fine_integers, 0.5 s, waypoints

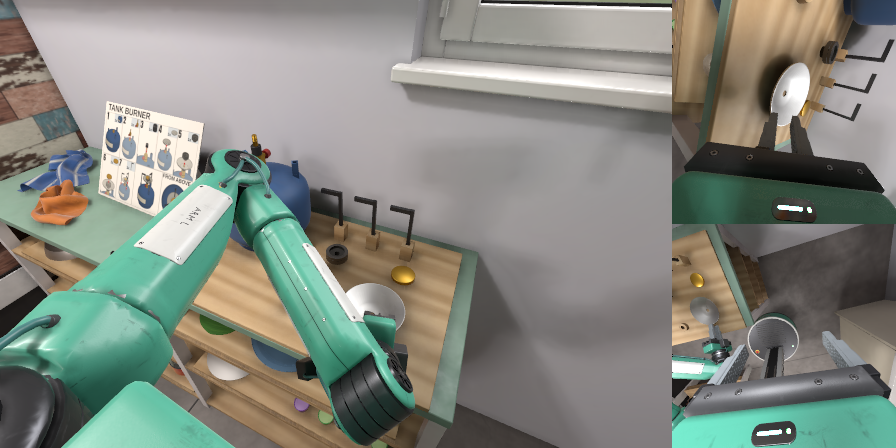R 488 -208 435, 0 0 -100, 0 -100 0, 110. L 441 130 80, 75 24 -61, 58 19 79, 19. Base. Head 29 38. Camera 131 42 569, 69 38 -62, 48 -88 0
48822,-20802,43463,31415,-14,-28,11000,44052,13048,7967,14350,19625,9567,1929,0,0,0,5007,6627

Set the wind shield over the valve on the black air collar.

48803,-20929,43445,31441,-15,-27,11000,42202,12548,6411,13383,20560,10169,1929,-10,3,7,5004,6627
